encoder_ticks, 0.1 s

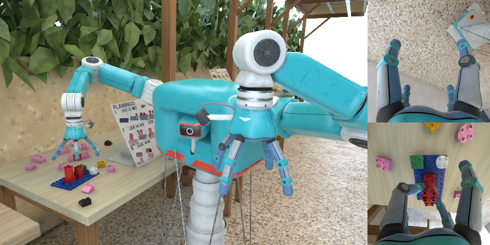R joints 103 85 -106 122 98 -67 -14, 396 -336 92, 0 0 -100, 38 93 0, 26, tips 0 -19 123, 76 0 121, 0 20 123, -83 0 119. L joints 65 87 -29 103 -76 115 -53, 403 431 274, 0 0 -100, 0 -100 0, 126, tips 0 73 123, 73 0 123, 0 -73 123, -73 0 123. Torso joints 322. Base. Camera 811 675 482, -68 -69 -24, -71 70 1
3215,3011,847,3441,3163,1280,1884,26,0,-19,123,76,0,121,0,20,123,-83,0,119,2793,3042,1720,3222,1186,3361,1442,126,0,73,123,73,0,123,0,-73,123,-73,0,123,322,0,0,2048

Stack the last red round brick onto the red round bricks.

3215,3009,848,3441,3164,1281,1884,12,0,-6,117,77,0,121,0,2,115,-83,0,118,2792,3042,1720,3222,1185,3361,1442,126,0,73,123,73,0,123,0,-73,123,-73,0,123,322,0,0,2048
